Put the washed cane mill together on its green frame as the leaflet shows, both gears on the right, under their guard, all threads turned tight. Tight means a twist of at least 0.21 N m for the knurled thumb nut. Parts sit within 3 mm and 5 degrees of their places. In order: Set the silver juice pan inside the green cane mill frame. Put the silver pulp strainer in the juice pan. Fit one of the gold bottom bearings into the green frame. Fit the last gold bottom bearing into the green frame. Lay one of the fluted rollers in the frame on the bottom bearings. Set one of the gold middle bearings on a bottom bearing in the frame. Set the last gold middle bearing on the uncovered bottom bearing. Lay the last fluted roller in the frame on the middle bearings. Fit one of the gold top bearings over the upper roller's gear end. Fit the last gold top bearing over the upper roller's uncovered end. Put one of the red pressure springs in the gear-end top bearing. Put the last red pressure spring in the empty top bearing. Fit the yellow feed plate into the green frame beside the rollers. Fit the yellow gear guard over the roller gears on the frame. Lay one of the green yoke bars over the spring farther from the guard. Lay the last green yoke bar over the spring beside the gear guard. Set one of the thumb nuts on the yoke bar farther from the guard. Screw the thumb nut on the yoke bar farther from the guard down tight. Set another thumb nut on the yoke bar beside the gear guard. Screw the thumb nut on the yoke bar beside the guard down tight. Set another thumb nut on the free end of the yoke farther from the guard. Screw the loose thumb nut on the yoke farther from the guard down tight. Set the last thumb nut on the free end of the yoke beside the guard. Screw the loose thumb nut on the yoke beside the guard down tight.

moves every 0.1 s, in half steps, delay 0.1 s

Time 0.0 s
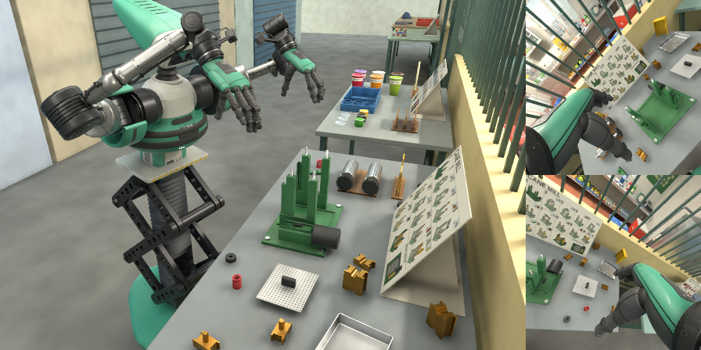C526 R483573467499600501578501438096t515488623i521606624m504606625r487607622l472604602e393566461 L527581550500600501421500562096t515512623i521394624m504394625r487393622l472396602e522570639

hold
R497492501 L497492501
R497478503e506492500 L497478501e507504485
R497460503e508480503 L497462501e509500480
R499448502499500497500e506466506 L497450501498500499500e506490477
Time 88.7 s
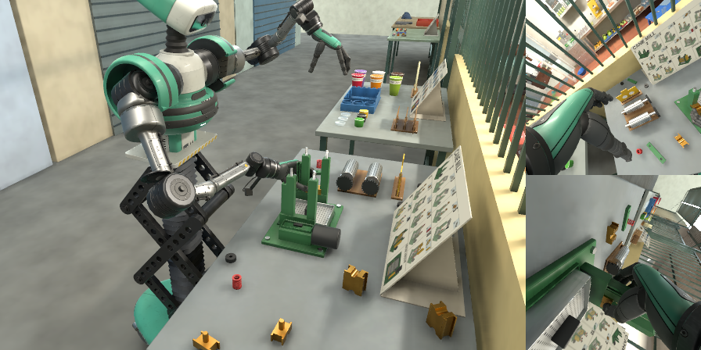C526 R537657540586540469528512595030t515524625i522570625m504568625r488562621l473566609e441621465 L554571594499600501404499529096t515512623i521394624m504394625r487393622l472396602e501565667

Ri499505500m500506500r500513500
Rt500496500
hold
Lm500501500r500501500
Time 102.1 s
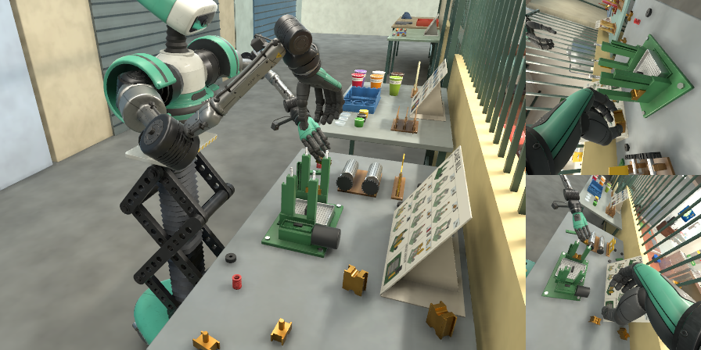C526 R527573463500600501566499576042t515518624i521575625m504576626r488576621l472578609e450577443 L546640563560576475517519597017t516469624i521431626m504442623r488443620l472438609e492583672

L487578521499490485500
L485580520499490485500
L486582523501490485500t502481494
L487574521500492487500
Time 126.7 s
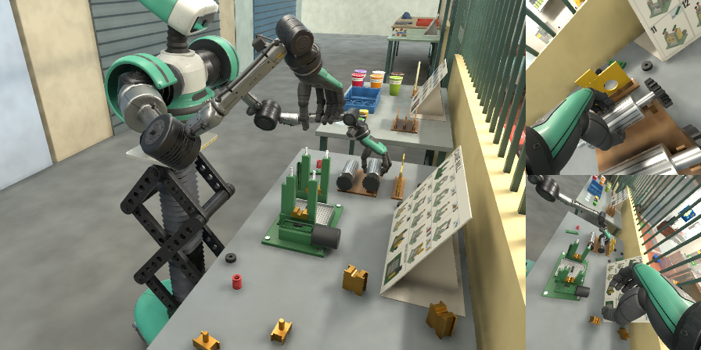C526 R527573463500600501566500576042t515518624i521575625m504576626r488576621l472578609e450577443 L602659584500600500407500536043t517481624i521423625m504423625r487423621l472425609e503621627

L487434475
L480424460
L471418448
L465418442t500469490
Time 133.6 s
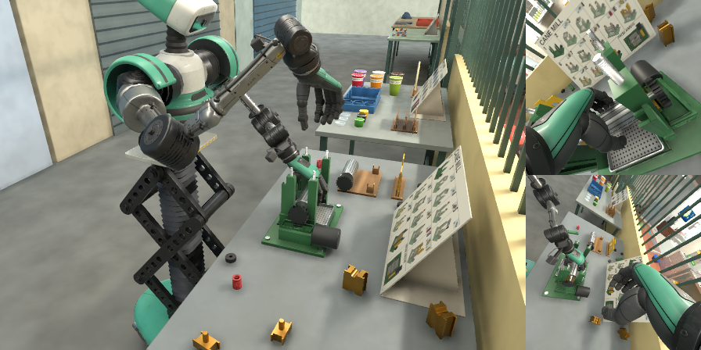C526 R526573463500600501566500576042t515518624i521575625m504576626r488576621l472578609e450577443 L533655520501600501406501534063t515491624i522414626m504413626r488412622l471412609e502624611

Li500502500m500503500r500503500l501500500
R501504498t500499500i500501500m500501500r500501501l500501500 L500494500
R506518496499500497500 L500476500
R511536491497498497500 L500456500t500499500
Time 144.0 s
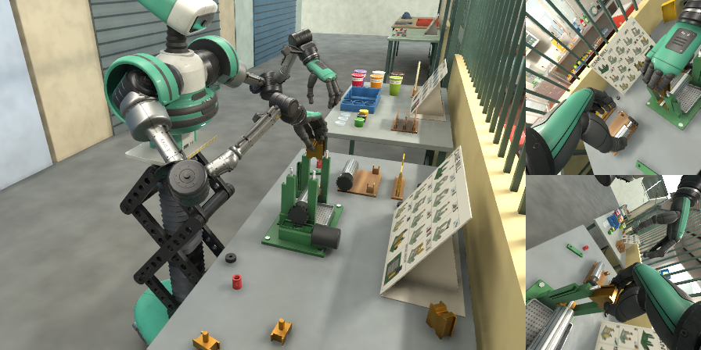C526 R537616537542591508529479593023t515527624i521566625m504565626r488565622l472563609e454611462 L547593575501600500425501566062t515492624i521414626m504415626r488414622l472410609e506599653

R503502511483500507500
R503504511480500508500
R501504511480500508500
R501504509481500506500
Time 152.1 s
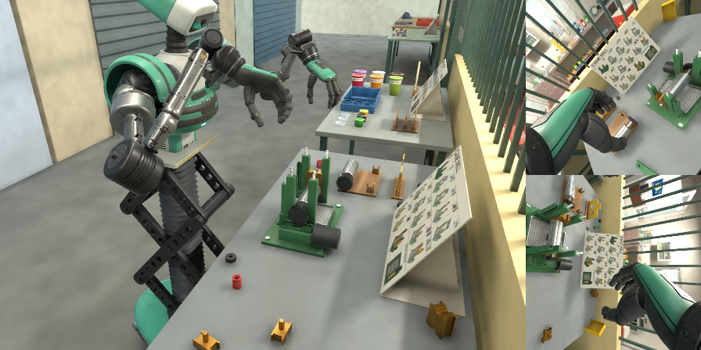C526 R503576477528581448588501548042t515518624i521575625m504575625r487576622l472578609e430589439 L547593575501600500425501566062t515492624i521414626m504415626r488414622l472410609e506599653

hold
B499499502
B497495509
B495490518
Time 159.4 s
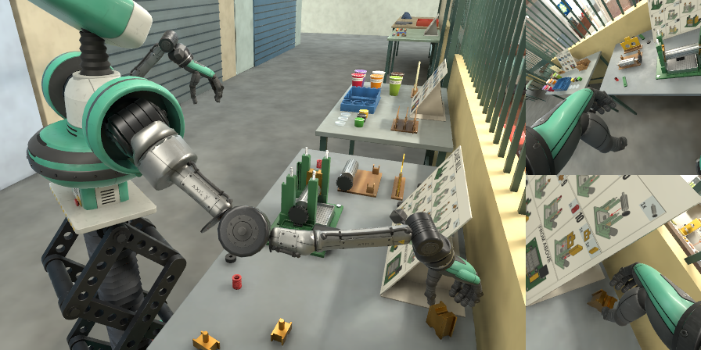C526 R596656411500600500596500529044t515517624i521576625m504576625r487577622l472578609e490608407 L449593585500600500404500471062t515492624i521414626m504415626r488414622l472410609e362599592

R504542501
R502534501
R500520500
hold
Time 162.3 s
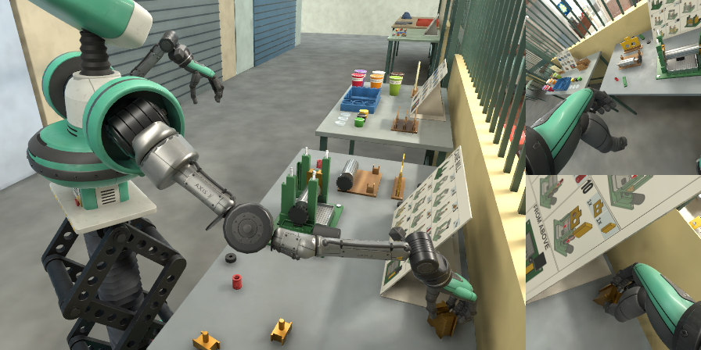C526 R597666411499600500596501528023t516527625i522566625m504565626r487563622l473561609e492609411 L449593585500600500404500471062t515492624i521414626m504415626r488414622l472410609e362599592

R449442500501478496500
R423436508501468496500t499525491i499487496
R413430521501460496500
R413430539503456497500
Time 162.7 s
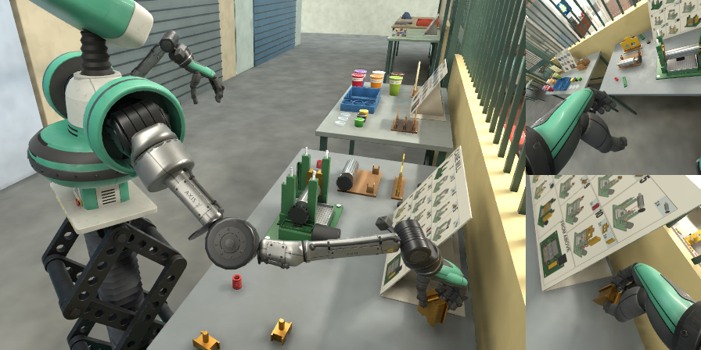C526 R588655412502600500591498541023t515527624i521566625m504565626r487564622l473561609e482613401 L449593585500600500404500471062t515492624i521414626m504415626r488414622l472410609e362599592

R420434556503456497500
R432436570503458499500
R440438579504460499500
R446440585504462499500
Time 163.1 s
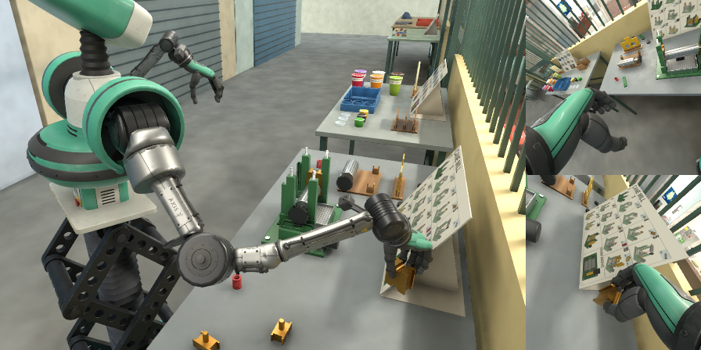C526 R569640425505600503572495569023t515527624i521566625m504565626r487564622l473561609e472616395 L449593585500600500404500471062t515492624i521414626m504415626r488414622l472410609e362599592

R449442590503462499500
R454444594503464499500
R459446596504466499500
R461446597504466499500
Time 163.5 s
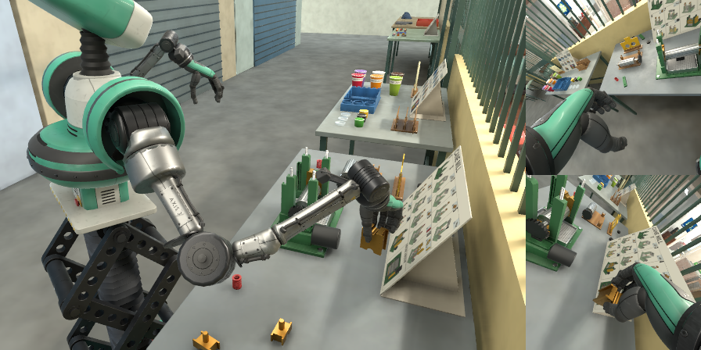C526 R559629445505600506551493586023t515527624i521566625m504565626r487564622l473561609e475615396 L449593585500600500404500471062t515492624i521414626m504415626r488414622l472410609e362598592

R463446599505466497500
R465448600505466497500
R465448600504466499500
R465448600504466499500
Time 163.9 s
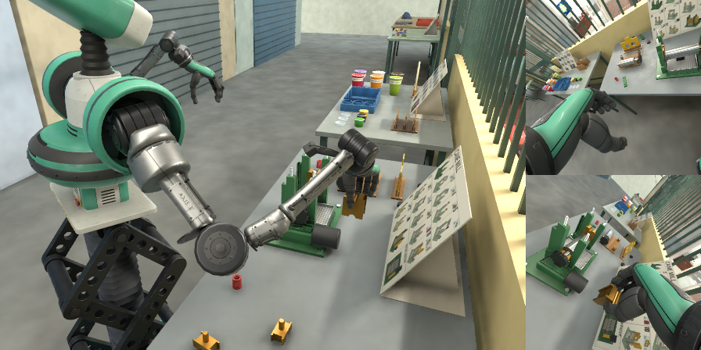C526 R551619466504600509528490595023t515527624i521566625m504565626r487564622l473561609e483611401 L449593585500600500404500471062t515492624i521414626m504415626r488414622l472410609e362598592

R465448600504466499500
R462448601506466500500e546490559
R462448601507466498500e544492570
R461448599504466499500
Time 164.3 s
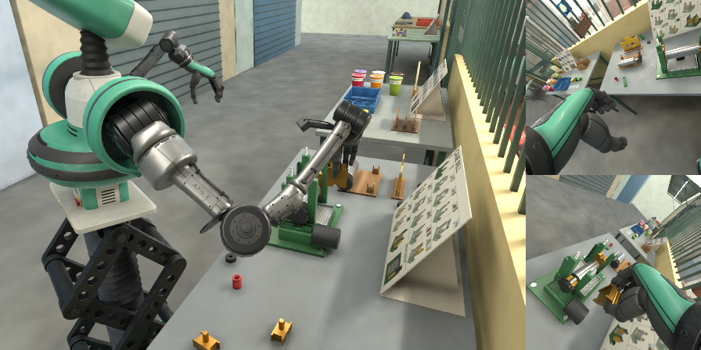C526 R543610487501599512504487599023t515527624i521566625m504565626r487564622l473561609e493608413 L449593585500600500404500471062t515492624i521414626m504415626r488414622l472410609e362599592

R459448596504464499500
R456448593506464500500
R456450589506464500500
R461456573504470499500
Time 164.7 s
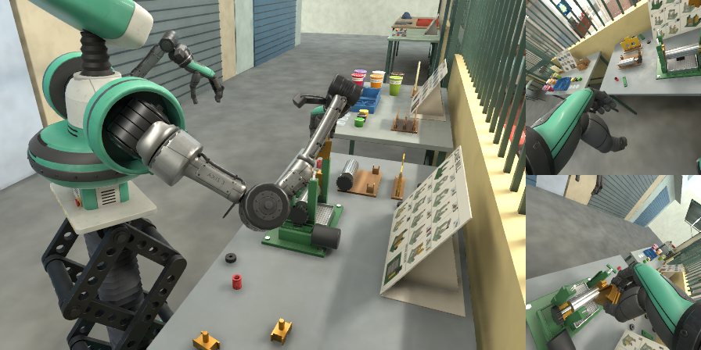C526 R535601505498599515481485597023t515527624i521566625m504565626r487564622l473561609e499605426 L449593585500600500404500471062t515492624i521414626m504415626r488414622l472410609e362599592

R470466551504478501500
R482478528502488501500
R491490509503494499500
R497494503
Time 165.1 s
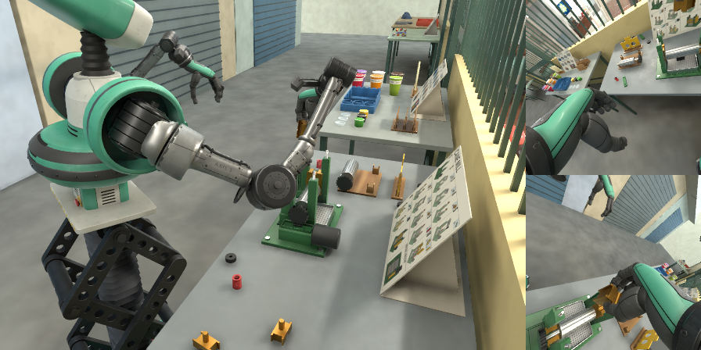C526 R529594518495599516464483592023t515527624i521566625m504565626r487564622l473561609e502601438 L449593585500600500404500471062t515492624i521414626m504415626r488414622l472410609e362599592

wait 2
R498496499
hold
Rt498525492
hold
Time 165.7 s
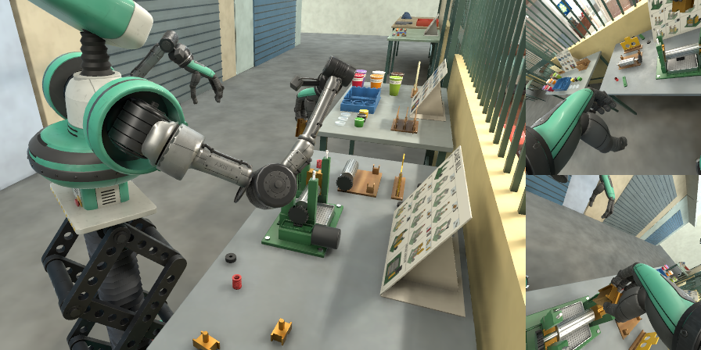C526 R528594518495598517464482591023t515527624i521566625m504565626r487564622l473561609e502601438 L449593585500600500404500471062t515492624i521414626m504415626r488414622l472410609e362599592

hold
hold
R496498499
hold
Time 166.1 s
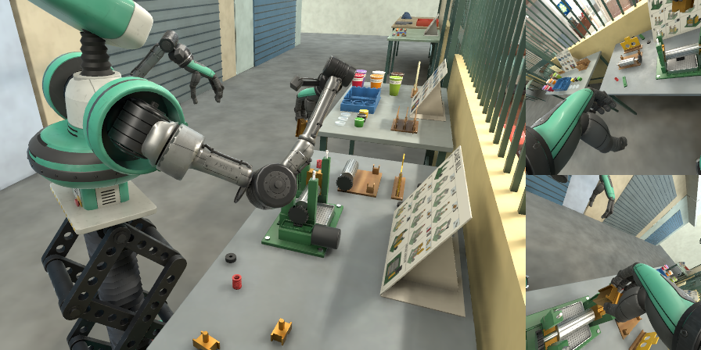C526 R528594518495598517464482591024t514527625i521565625m504565626r487564622l473561609e502601438 L449593585500600500404500471062t515492624i521414626m504415626r488414622l472410609e362599592

hold
hold
B500501498
B502505491
B504511482
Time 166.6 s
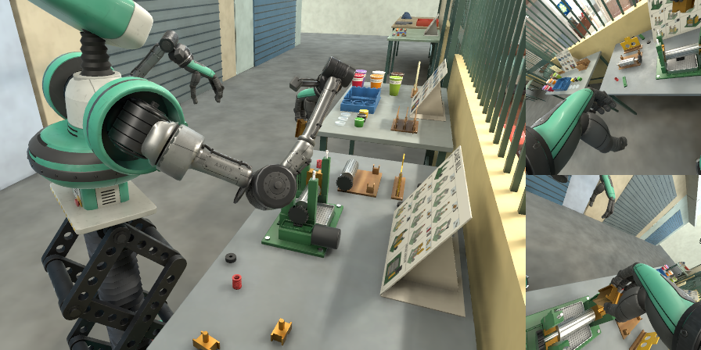C526 R528594518495598517464482592024t514527625i521565625m504565626r487564622l473561609e502601438 L449593585500600500404500472062t515492624i521414626m504415626r488414622l472410609e362599592

Rt500525492 B506518472
R498496506 B507523463
B509528454
B512533446
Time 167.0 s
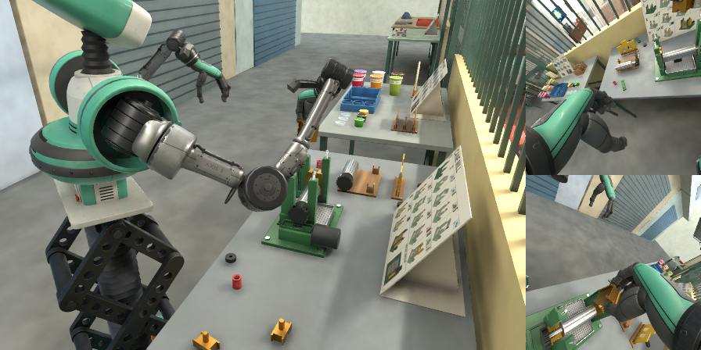C526 R529594514496598517471482594024t514527625i521565625m504565626r487564622l473561609e496601437 L455593588500600500402500479062t515492624i521414626m504415626r488414622l472410609e369599602

B514538438
B515541432
B516544427
B518547423
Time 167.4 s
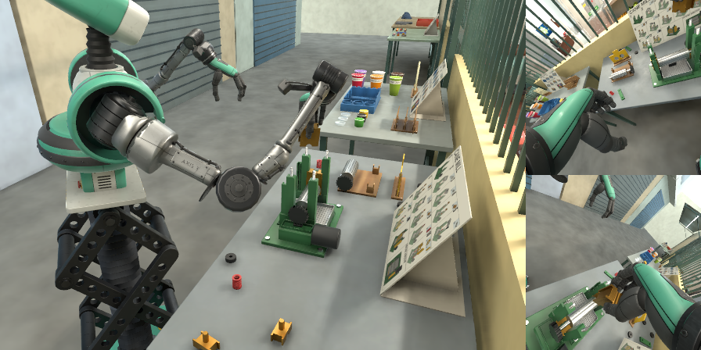C526 R529594505500598518491482598024t514527625i521565625m504565626r487564622l473561609e479601436 L472593592500600500400500500062t515492624i521414626m504415626r488414622l472410609e394599626

B518549420
B519550418
B519550417
B519549418
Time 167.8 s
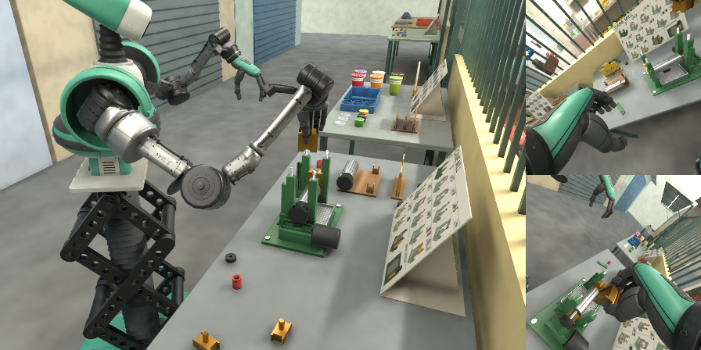C526 R526594497503598517512482598024t514527625i521565625m504565626r487564622l473561609e466601439 L489593594500600500402500521062t515492624i521414626m504415626r488414622l472410609e416599641

B518548420
B517547423
B516544428
B515541433
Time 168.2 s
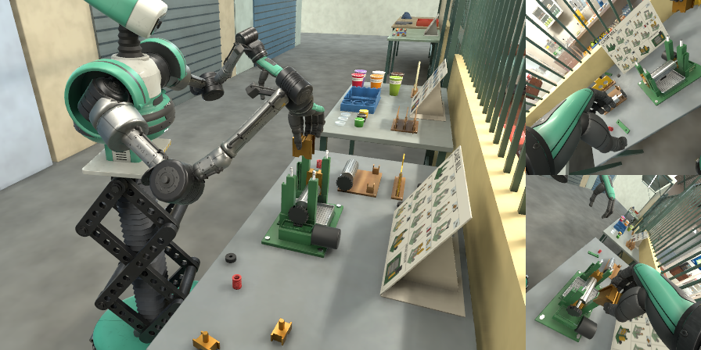C526 R522594486508598516537482591024t514527625i521565625m504565626r487564622l473561609e446601447 L511593590500600500411500546062t515492624i521414626m504415626r488414622l472410609e457599656

B514537439
B512533447
B509528455
B507522463
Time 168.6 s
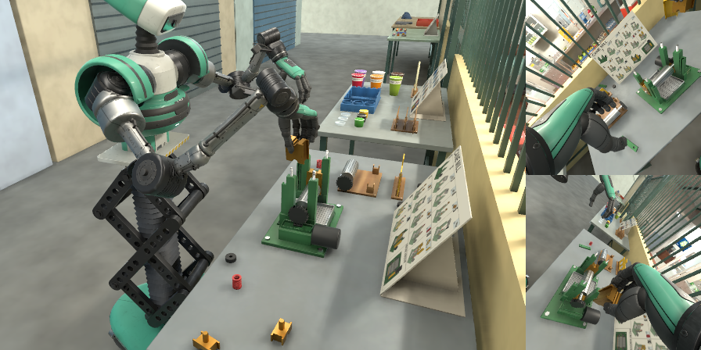C526 R518594481510598514551483584024t514527625i521565625m504565626r487564622l473561609e438601453 L524593585500600500419500559062t515492624i521414626m504415626r488414622l472410609e476599658

B506516473
B504511483
B501505492
Rt501525492
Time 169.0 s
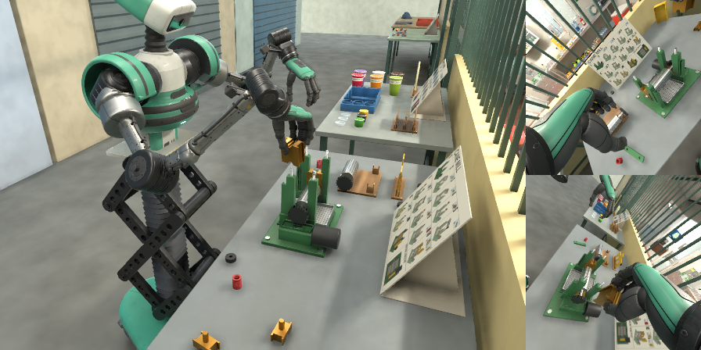C526 R515594478511598513558483579024t514527625i521565625m504565626r487564622l473561609e433601457 L530593581500600500425500566062t515492624i521414626m504415626r488414622l472410609e490599658

hold
hold
hold
hold
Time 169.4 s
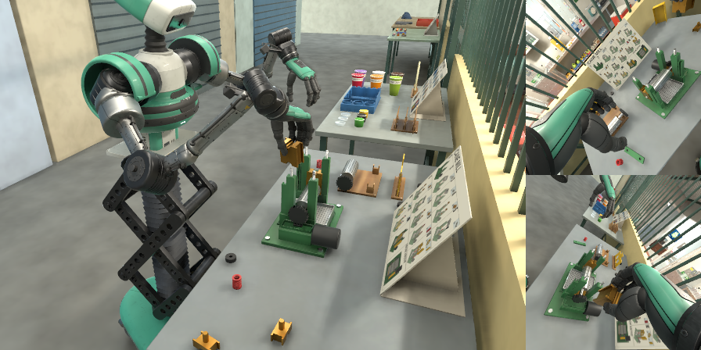C526 R515594478511598514558482579024t515527625i521565625m504565626r487564622l473561609e433601457 L530593581500600500425500566062t515492624i521414626m504415626r488414622l472410609e489599658

R505504516500494500500
R511512531501486498500
R519520551499478496500
R526528568499472496500
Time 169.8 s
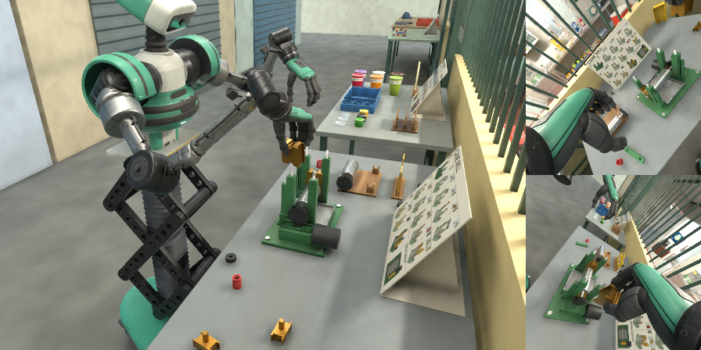C526 R516596481511598514554482582024t515527625i521565625m504565626r487564622l473561609e435602459 L530593581500600500425500566062t515492624i521414626m504415626r488414622l472410609e489599658

R528532575499470496500
R527532570501472496500
R518528548501480496500
R507522523501490498500
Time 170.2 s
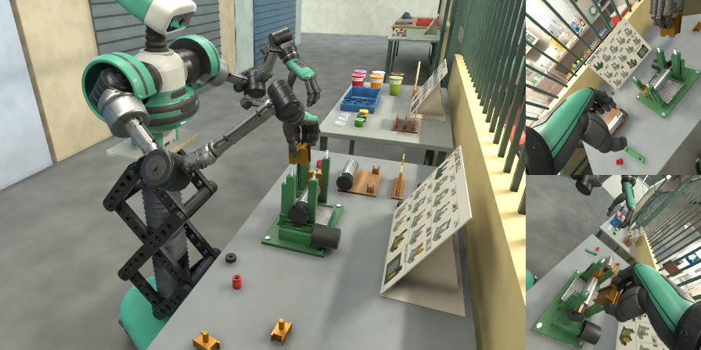C526 R523604497510598517533480592024t515527625i521565625m504565626r487564622l473561609e442604467 L530593581500600500425500566062t515492624i521414626m504415626r488414622l472410609e489599658

R500512506501496498500
hold
hold
R499496502
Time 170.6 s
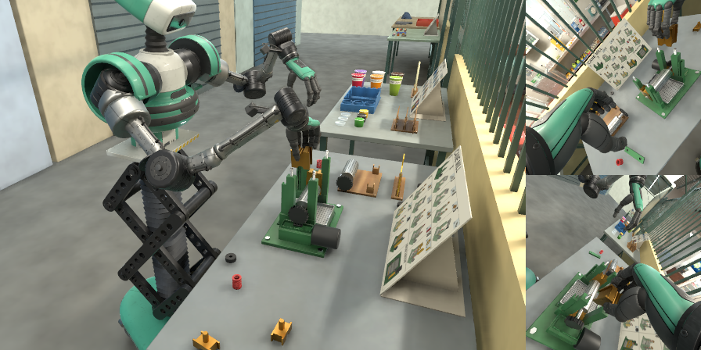C526 R523607499511598518530480593024t515527625i521565625m504565626r487564622l473561609e442605467 L530593581500600500425500566062t515492624i521414626m504415626r488414622l472410609e489599658

R499498502
hold
hold
hold
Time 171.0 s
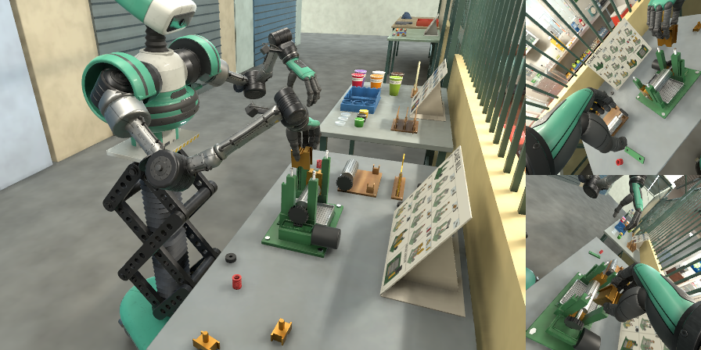C526 R523607499511598518531480593024t515527625i521565625m504565626r487564622l473561609e442605467 L530593581500600500425500566062t515492624i521414626m504415626r488414622l472410609e489599658

R498498499500498500500
R500502500500494500500
R500506500498494499500
R500508500
R499508497
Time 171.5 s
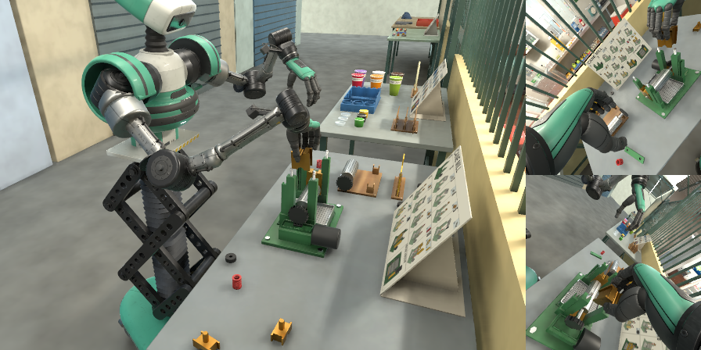C526 R523609499510598517528481594024t515527625i521565625m504565626r487564622l473561609e443605468 L530593581500600500425500566062t515492624i521414626m504415626r488414622l472410609e489599658

R498506499
R498506499
R499508502
R500508500
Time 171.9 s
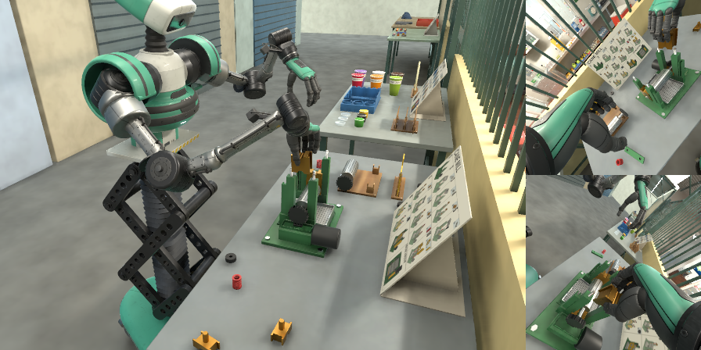C526 R523611499510598517528481594024t515527625i521565625m504565626r487564622l473561609e442606468 L530593581500600500425500566062t515492624i521414626m504415626r488414622l472410609e489599658

R498508499
R498506499500500500500
R497506501
R499508502
